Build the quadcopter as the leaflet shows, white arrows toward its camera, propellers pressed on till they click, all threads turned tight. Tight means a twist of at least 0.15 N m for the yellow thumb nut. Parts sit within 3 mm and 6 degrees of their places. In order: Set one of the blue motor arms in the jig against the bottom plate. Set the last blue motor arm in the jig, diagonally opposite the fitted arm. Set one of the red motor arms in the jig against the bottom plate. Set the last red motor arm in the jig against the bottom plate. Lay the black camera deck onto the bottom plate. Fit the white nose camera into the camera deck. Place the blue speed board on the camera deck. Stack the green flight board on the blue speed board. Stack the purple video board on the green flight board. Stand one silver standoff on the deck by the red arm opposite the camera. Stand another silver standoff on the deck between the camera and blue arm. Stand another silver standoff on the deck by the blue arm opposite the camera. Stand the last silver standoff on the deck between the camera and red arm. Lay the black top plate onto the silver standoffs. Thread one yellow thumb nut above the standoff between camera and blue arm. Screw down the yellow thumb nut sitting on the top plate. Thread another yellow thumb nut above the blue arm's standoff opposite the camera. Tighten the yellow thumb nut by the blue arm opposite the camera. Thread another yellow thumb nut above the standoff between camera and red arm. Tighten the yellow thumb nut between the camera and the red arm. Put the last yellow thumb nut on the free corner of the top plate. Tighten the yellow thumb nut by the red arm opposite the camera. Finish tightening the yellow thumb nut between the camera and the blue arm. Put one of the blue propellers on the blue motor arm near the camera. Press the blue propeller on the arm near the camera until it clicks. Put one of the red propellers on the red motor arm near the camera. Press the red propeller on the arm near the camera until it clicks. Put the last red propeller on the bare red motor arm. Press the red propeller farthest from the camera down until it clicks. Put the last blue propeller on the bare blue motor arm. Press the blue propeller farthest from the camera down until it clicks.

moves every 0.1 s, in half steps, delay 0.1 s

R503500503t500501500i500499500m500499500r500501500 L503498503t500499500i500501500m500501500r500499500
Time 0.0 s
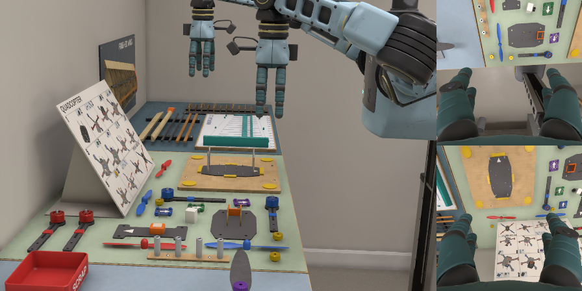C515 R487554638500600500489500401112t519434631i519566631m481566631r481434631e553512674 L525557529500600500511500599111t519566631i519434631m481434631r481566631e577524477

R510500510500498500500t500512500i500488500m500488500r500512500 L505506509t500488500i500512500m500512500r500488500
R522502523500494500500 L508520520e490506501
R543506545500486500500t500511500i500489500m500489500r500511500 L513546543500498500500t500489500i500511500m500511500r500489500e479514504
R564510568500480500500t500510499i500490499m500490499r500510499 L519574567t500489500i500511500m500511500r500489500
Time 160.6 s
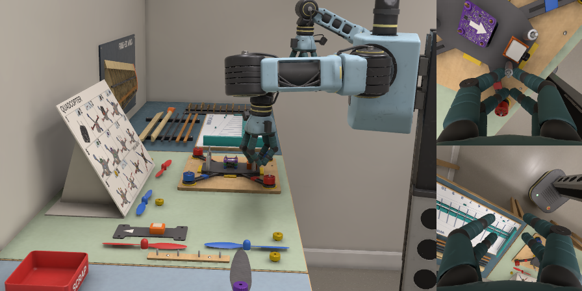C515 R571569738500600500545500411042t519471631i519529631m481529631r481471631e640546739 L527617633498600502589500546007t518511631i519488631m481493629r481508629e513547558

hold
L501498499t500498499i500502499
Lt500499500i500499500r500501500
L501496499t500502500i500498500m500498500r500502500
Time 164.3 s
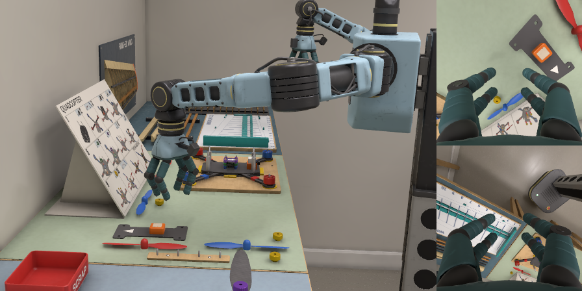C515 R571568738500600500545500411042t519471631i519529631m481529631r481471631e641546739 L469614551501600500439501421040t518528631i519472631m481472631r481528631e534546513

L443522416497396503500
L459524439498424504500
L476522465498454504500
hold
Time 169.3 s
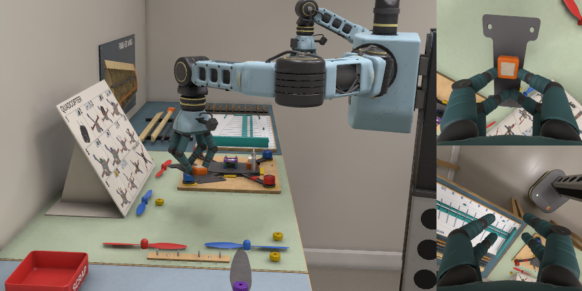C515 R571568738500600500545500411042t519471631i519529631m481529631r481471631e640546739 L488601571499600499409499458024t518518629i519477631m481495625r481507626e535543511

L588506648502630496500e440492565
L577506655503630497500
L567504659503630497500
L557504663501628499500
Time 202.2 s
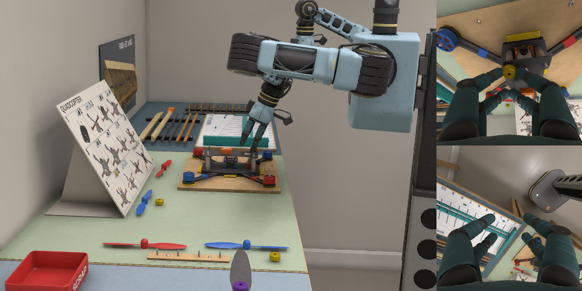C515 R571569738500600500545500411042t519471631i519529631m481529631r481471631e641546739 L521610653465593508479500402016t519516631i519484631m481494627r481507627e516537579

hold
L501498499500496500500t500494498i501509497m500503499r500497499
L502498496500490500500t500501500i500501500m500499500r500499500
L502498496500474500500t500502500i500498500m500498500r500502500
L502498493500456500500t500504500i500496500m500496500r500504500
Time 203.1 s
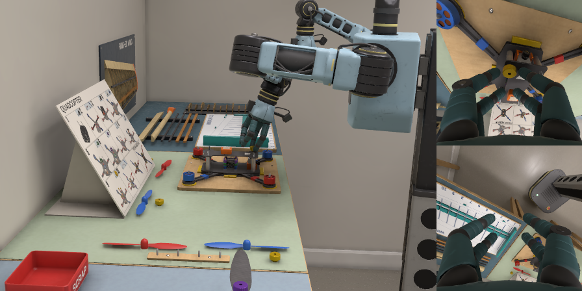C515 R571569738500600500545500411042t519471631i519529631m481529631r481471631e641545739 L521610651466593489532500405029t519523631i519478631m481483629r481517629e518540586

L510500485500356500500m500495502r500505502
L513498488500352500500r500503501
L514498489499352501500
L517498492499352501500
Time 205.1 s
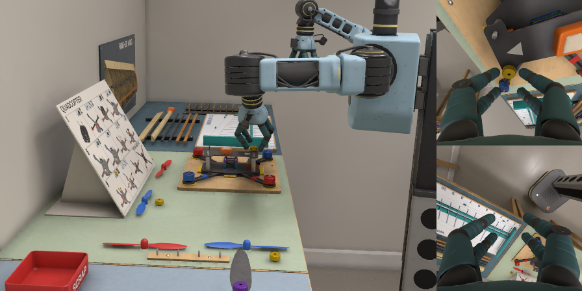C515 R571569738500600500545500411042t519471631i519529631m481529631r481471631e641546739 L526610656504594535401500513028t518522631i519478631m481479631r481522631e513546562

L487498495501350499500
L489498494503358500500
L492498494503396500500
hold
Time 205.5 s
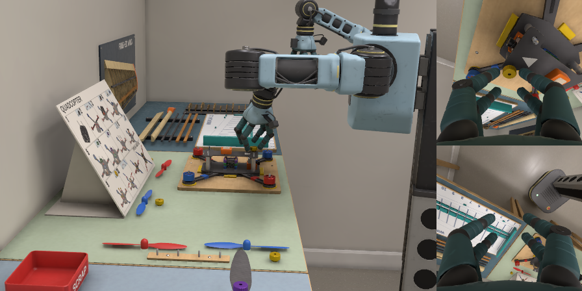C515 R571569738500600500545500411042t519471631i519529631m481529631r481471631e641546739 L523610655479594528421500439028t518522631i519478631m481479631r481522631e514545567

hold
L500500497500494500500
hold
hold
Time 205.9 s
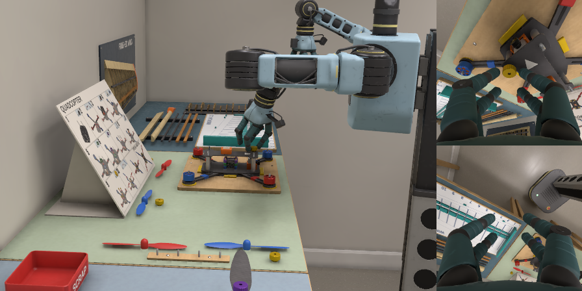C515 R571569738500600500545500411042t519471631i519529631m481529631r481471631e641546739 L522610655476593526427501432028t518522631i519478631m481479631r481522631e514545568

hold
hold
L503498497500504500500t500495500i500505500m500505500r500495500
L503498497500512500500
L503498497501526501500t500495500i500505500m500505500r500495500
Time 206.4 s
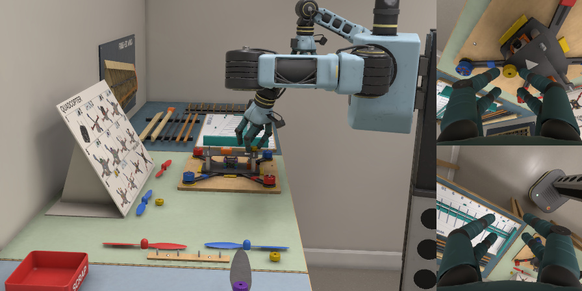C515 R571569738500600500545500411042t519471631i519529631m481529631r481471631e641546739 L523610655476593526426500433024t518520631i519480631m481480631r481520631e514545568

L504498499501544501500t500499500i500501500m500501500r500499500
L508498500500570500500t500496499i500506498m500506498r500494498
L511498500500594500500t500492497i500514495m500513495r500487495e498494472
L514498500500618500500t500488495i500520492m500518492r500482492e499500473
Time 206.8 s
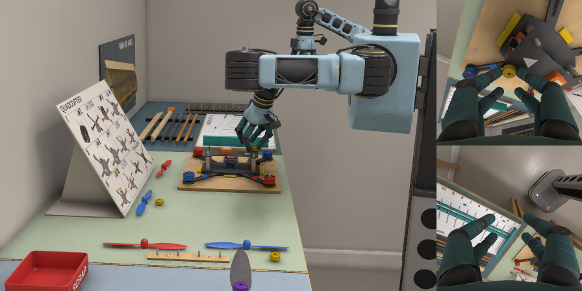C515 R571569738500600500545500411042t519471631i519529631m481529631r481471631e641546739 L524610655484594532410500456018t518518631i519483631m481485631r481515630e513545564

L514498500501634501500t500488495i500518492
L516498496503644500500t500486495i500519492m500510496r500490496
L516498493503648500500
L514498492501650499500
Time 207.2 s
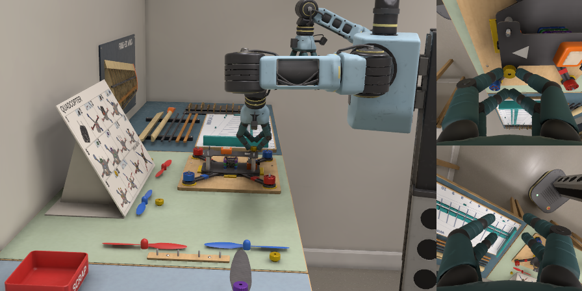C515 R571569738500600500545500411042t519471631i519529631m481529631r481471631e641546739 L526610655510594534404500529015t518516630i519484631m481494627r481506627e513547562

L514498489501650499500t500488496
L512498486501652499500
L509498483503652500500
L506498483503650500500
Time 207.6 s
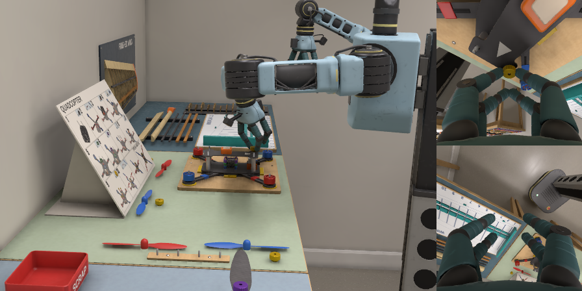C515 R571569738500600500545500411042t519471631i519529631m481529631r481471631e641546739 L529610653533593514460501592015t519516630i519484631m481494628r481506628e514551571

L502498482503650500500
L499498482500650500500
L496498484500650500500
L492498486500650500500
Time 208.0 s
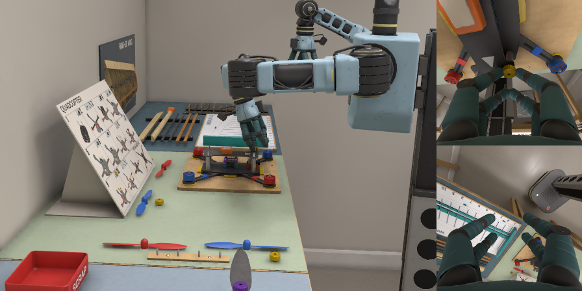C515 R571569738500600500545500411042t519471631i519529631m481529631r481471631e641546739 L529610650533593485543500590015t519516631i519484631m481494628r481506628e517550584

L490498487501650501500t500489496i500518492m500507496r500493496
L488498490501650501500
L487498493501650501500i500518493m500507497r500493497
L486498497499650501500
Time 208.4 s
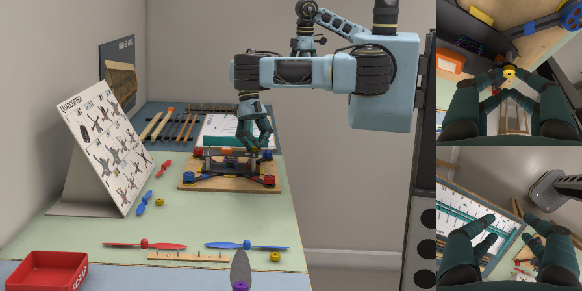C515 R571569738500600500545500411042t519471631i519529631m481529631r481471631e641546739 L526610648510593466596499527015t519516631i519484631m481494627r481506627e520547591

L486498500499650501500i501519492
L486498502500648500500m500508496r500493496
L486498505500648500500i501518492m500507496
L488498508500648500500
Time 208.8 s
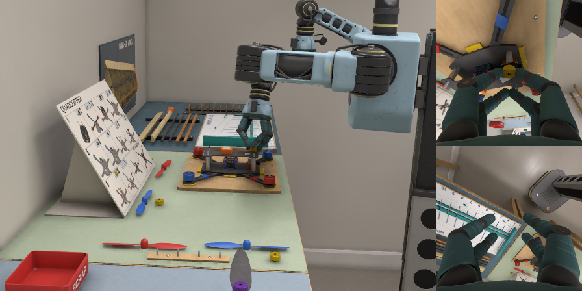C515 R571569738500600500545500411042t519471631i519529631m481529631r481471631e641546739 L523610649480593470583500445015t519516631i519484631m481494628r481506628e520543590

L493498510500650500500t499490496i501517493m500506497r500494497
L497498511500650500500t499489496i501518493m500507497r500493497
L498498513500640500500i501519491m500508496r500492496
L500498508500600500500t500488495i501520491m500509496
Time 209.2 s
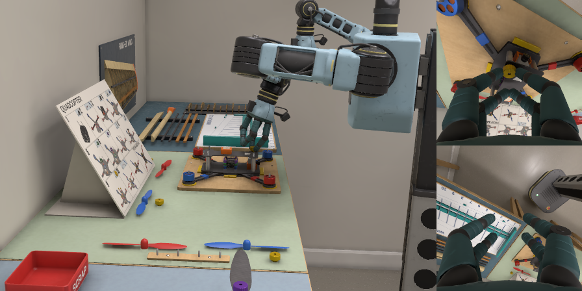C515 R571569738500600500545500411042t519471631i519529631m481529631r481471631e641546739 L522610651464593495512500401015t518516631i519484631m481494628r481506627e517538582

L500498503500556500500i501520492
Li501519492
Li501520492r500491496
Li501520491
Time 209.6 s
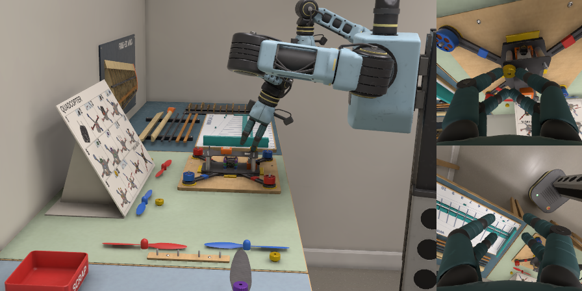C515 R571569738500600500545500411042t519471631i519529631m481529631r481471631e641546739 L521610653465593508478500402015t519516630i519484631m481494628r481506627e516537579

hold
L500496497t500494498i501511496m500504498r500496498
Lt500501500i500501500m500501500r500500499
L500494497t500502500i500498500m500498500r500502500
Lt500504500i500496500m500496500r500504500
L503488497t500506500i500494499m500489501r500510501
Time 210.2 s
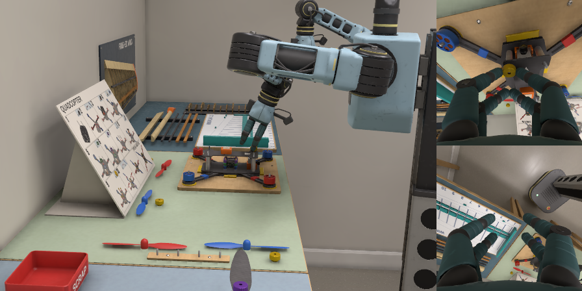C515 R571569738500600500545500411042t519471631i519529631m481529631r481471631e641546739 L521609653465593508478500402019t519518631i519482632m481493628r481508628e516537579

L503476497t500506500i500494499m500488502r500512502
L503472497t500503501i500497500m500488503r500511503
Lm500492502r500508502
hold
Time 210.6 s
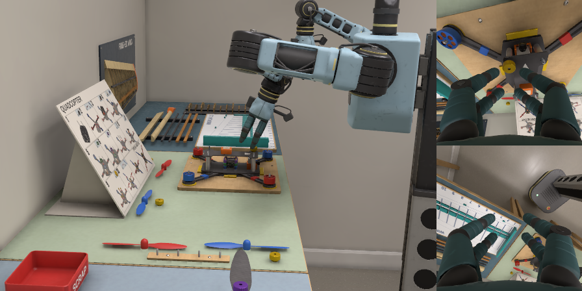C515 R571569738500600500545500411042t519471631i519529631m481529631r481471631e641546739 L521606653465593508478500402030t519523631i519477631m481481630r481519630e516535578

Lm500497501r500503501
L501498499
hold
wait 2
L496486493500490500500
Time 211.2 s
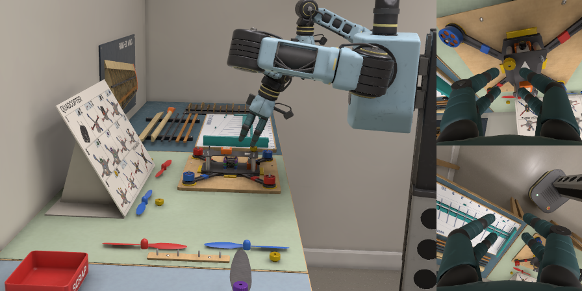C515 R571569738500600500545500411042t519471631i519529631m481529631r481471631e641546739 L521605653465593508478500402030t519523631i519477631m481477631r481523631e516535578

L490474487500476500500
L480468475500448500500
L470472462500418500500
L460482452500394500500
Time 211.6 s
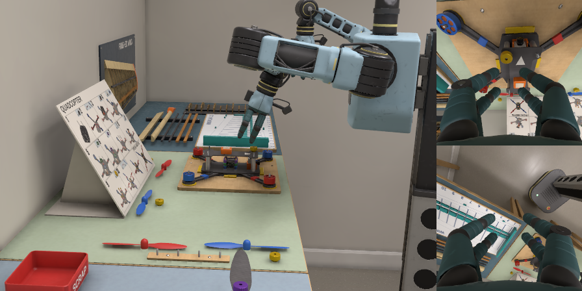C515 R571569738500600500545500411042t519471631i519529631m481529631r481471631e641546739 L518601649464593499503500400030t519523631i519477631m481477631r481523631e516534578

L453492448500380500500
L451502445500372500500
L448508442499370501500
L448512439499370501500
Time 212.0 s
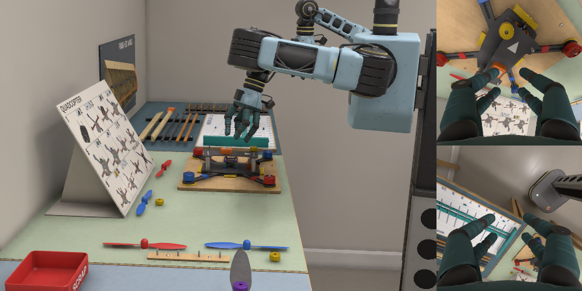C515 R571569738500600500545500411042t519471631i519529631m481529631r481471631e641546739 L510601640475594476568499426030t519523631i519477631m481477631r481523631e516536578

L448512439499370501500
L448512439499370501500
L448512439499370501500
L448514439499370501500
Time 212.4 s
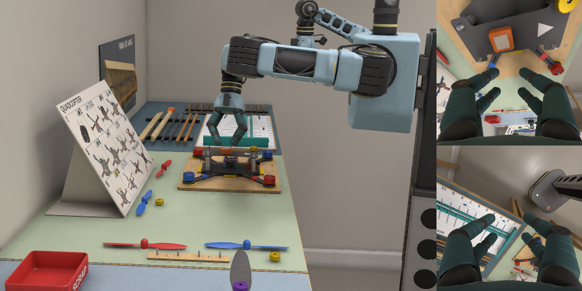C515 R571569738500600500545500411042t519471631i519529631m481529631r481471631e641546739 L502603630498593464600499492030t519523631i519477631m481477631r481523631e515540575

L447514438499370501500
L445514436499370501500
L447514435499370501500e495516445
L448512436499370501500e496512438
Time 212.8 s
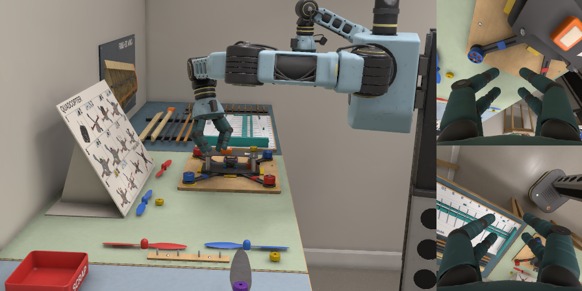C515 R571569738500600500545500411042t519471631i519529631m481529631r481471631e641546739 L493606621523593472578499563030t519523631i519477631m481477631r481523631e514544567

L450512435499370501500e499510432
L450512435499370501500
L450512435499370501500
L451514433500370500500
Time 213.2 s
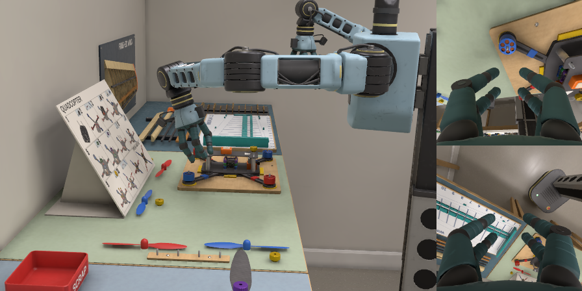C515 R571569738500600500545500411042t519471631i519529631m481529631r481471631e641546739 L485608611536593495513500599030t519523631i519477631m481477631r481523631e514545555

L451514433500370500500
L451514433500370500500
L452512435499370501500
L455514435499370501500
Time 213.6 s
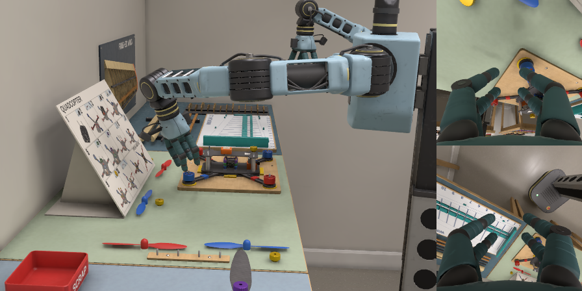C515 R571568738500600500545500411042t519471631i519529631m481529631r481471631e641546739 L476610601530593521442500582030t519523631i519477631m481477631r481523631e517547539

L455514435499370501500e536494416
L455514438500370500500
L455514438501370501500
L459516442501376501500
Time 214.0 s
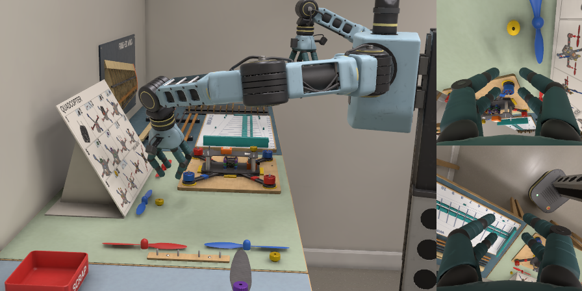C515 R571568738500600500545500411042t519471631i519529631m481529631r481471631e641545739 L468613591507594535402500520030t519523632i519477631m481477631r481523631e523546526

L462518448500386500500
L471520461500412500500
L481522474500440500500
L492516486500468500500
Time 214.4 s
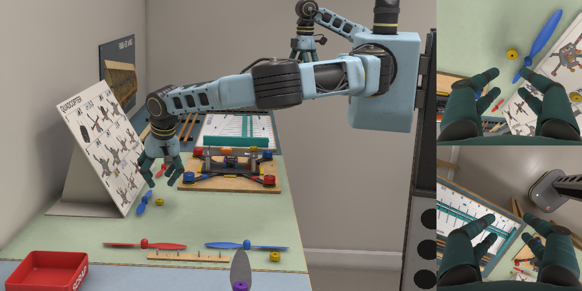C515 R571568738500600500545500411042t519471631i519529631m481529631r481471631e641545739 L461617583487593533407500463030t519523631i519477631m481477631r481523631e527546520

L496508493
hold
hold
hold
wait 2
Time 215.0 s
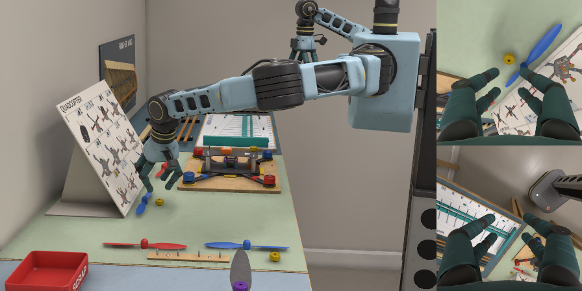C515 R571568738500600500545500411042t519471631i519529631m481529631r481471631e641545739 L461617583486593533408500460030t519523631i519477631m481477631r481523631e528547520

L503498500
hold
hold
L503500500
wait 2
L501510501
L501522501501500501500
L501536501
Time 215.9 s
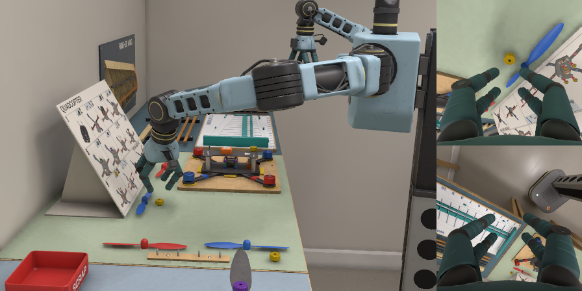C515 R571568738500600500545500411042t519471631i519529631m481529631r481471631e641545739 L461619583486593533408500460030t519523631i519477631m481477631r481523631e527547520

L501542499
L501538499
L501528499
L503516500
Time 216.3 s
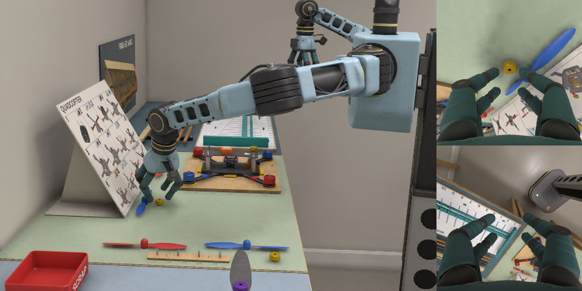C515 R571568738500600500545500411042t519471631i519529631m481529631r481471631e641545739 L461625583486593533408500460030t519523631i519477631m481477631r481523631e527549521

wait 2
L501500499
hold
Lt499500499
Lt500494500i500505500m500506500r500495500
hold
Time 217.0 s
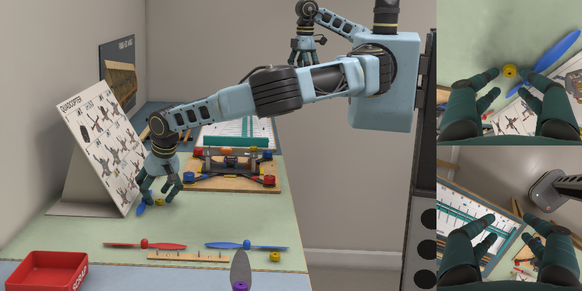C515 R571568738500600500545500411042t519471631i519529631m481529631r481471631e641545739 L461626583485593533408500460029t519523631i519477631m481477631r481523631e527550521

Lt500495500i500505500r500495500
Lt500494500i500505500m500506500r500495500
Li500505500r500495500
Lt500497499i500505499m500504499r500496499
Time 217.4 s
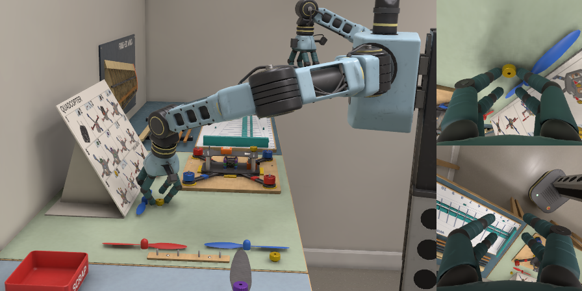C515 R571568738500600500545500411042t519471631i519529631m481529631r481471631e641545739 L461626583485593533408500460018t519516632i519481632m481485631r481516631e527550521

Lt500493497i500513495m500510496r500490496
Lt500489494i500519491m500516492r500485492
Lt500488495i500519491r500485493
Lt500487495i500520491m500512494r500489495
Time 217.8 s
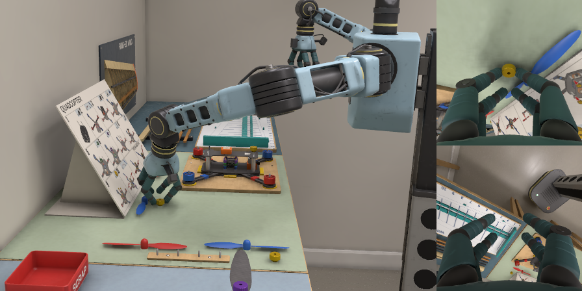C515 R571569738500600500545500411042t519471631i519529631m481529631r481471631e641545739 L461626583485593533408500460015t519515630i519484631m481494627r481507627e527550521

Li500520492m500509496
hold
hold
L503484500
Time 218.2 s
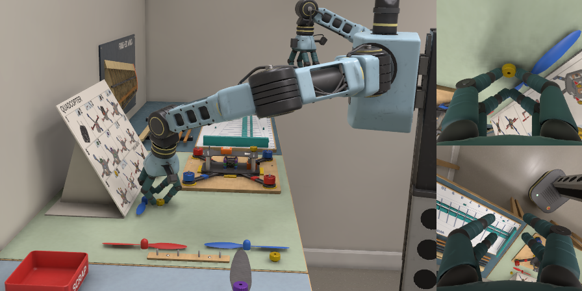C515 R571568738500600500545500411042t519471631i519529631m481529631r481471631e641545739 L461626583485593533408500460015t519515630i519484631m481495627r481506627e527550521

L505468506500498500500
L517446533500488500500e499472499
L532432566500474500500
L548434600500460500500
